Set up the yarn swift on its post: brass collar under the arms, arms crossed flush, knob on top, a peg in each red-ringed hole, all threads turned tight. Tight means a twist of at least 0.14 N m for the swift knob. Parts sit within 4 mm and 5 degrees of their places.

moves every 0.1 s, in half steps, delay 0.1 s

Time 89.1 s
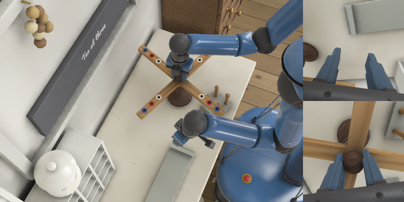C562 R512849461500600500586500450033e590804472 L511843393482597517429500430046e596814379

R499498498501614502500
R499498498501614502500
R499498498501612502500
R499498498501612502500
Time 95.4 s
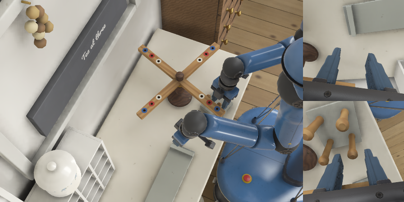C562 R550865437486598487569500428040e631815477 L511843393482597517429500430046e596814379

R500522500
R500514500
hold
hold
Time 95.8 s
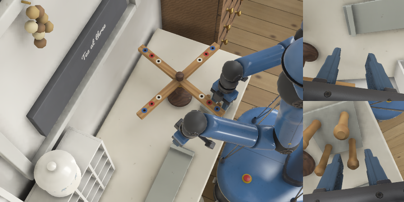C562 R550870437486598487569500428040e632815478 L511843393482597517429500430046e596814379

R500498500500500500468
hold
hold
R500500500
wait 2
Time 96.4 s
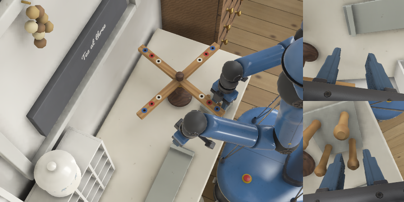C562 R550870437486598486569500428028e632815478 L511843393482597517429500430046e596814379

hold
hold
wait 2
R500476500
R500450500
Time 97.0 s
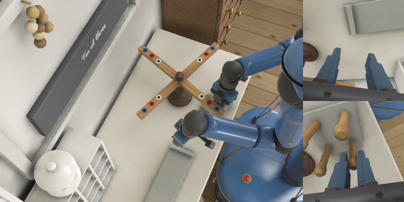C562 R551869437486598487569500428017e632815478 L511843393482597517429500430046e596814379

R500430500
R498416501501500502500
R494408502498502505500
R491406504495502510500
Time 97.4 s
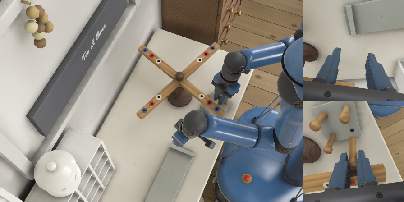C562 R550853437484598486569501427017e630815477 L511843393482597517429500430046e596814379

R483404506494500513500
R476402511493500515500
R463402520495502515500
R447408531497504514500
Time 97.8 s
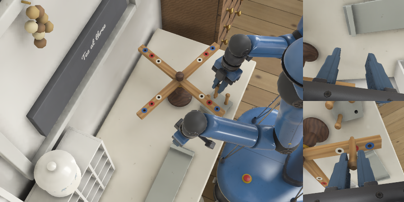C562 R546831439474595482568505427017e627815476 L511843393482597517429500430046e596814379

R425434545498508511500
R408464561500510506500
R398486571502516499500
R396498576503522492500
